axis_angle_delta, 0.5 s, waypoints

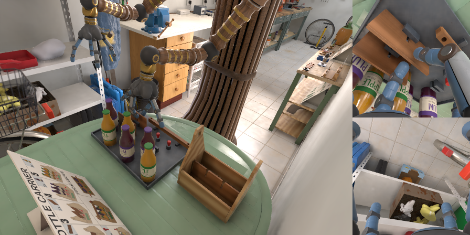R 694 -332 942, 8 6 -100, 98 -21 7, 195, tips 0 -110 179, 109 0 179, 0 109 179, -109 0 179. L 650 89 808, 21 4 -98, -96 -16 -21, 19, tips 0 19 179, 146 0 158, 0 -19 178, -146 0 157. Base. Camera 1031 762 1384, -54 -59 -60, -78 62 10

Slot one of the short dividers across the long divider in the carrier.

right position: 0.0 0.0 0.0; rotation: -0.73 -0.69 -0.01 0.1
left position: -0.1 0.0 -0.3; rotation: -0.29 -0.89 -0.35 0.1; gripper: 1.9; index: 0.0 0.0 0.0; middle: 0.0 0.0 0.0; ring: 0.0 0.0 0.0
base: 0.0 0.0 0.0
